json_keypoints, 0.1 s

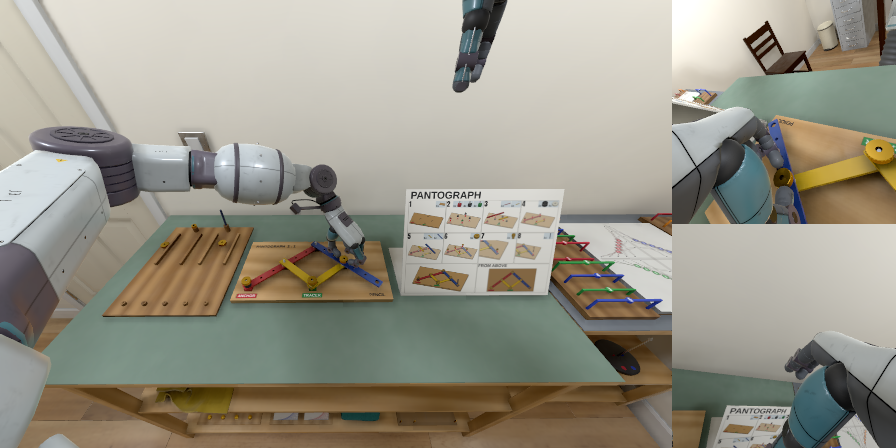R 689 -13 528, 0 0 -100, 99 -11 0, 119, tips 21 -14 152, 30 130 154, 6 130 155. L 657 168 43, -4 1 -100, 27 96 0, 15, tips 24 -33 133, 26 -83 135, 9 -55 90. Base. Camera 210 30 569, 72 27 -63, 35 -94 0
{"right": {"points": [689.2, -13.0, 648.2, 620.0, -5.6, 528.3, 758.1, -21.0, 528.2], "thumb": [21.3, -13.6, 151.9], "index": [29.9, 129.6, 153.6], "middle": [5.8, 130.3, 154.5]}, "left": {"points": [661.8, 166.4, 163.2, 662.1, 184.7, 43.3, 652.7, 150.5, 43.3], "thumb": [24.2, -33.1, 133.2], "index": [26.1, -82.9, 135.2], "middle": [8.8, -54.9, 90.3]}, "base": [0.0, 0.0, 0.000]}

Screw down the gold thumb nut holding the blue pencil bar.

{"right": {"points": [689.1, -13.5, 647.9, 620.1, -6.3, 527.9, 758.3, -21.3, 527.9], "thumb": [21.2, -13.5, 151.9], "index": [30.0, 129.5, 153.6], "middle": [5.7, 130.2, 154.5]}, "left": {"points": [661.1, 170.7, 164.4, 654.8, 187.0, 44.3, 659.4, 151.5, 44.6], "thumb": [24.3, -33.4, 133.2], "index": [26.1, -82.4, 135.1], "middle": [8.8, -54.6, 92.1]}, "base": [0.1, -0.1, 0.000]}
